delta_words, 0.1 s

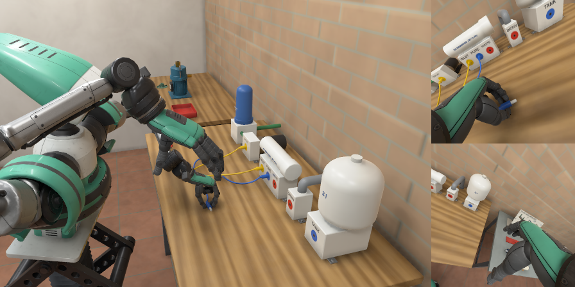R -60 358 595, 0 100 0, 100 0 1, 96, tips 15 -12 123, 21 106 124, 4 106 125, -13 107 122, -28 104 102. L -34 777 1049, 10 99 -12, -93 5 -37, 16, tips 15 -31 125, 24 -63 125, 6 -61 125, -10 -40 66, -22 -39 60. Base. Camera 793, 0 45 89, 100 1 0

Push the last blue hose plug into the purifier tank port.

R right 1 L down 1 close 16t500495500i500505500m500505500r500500500l500500500 B500500500
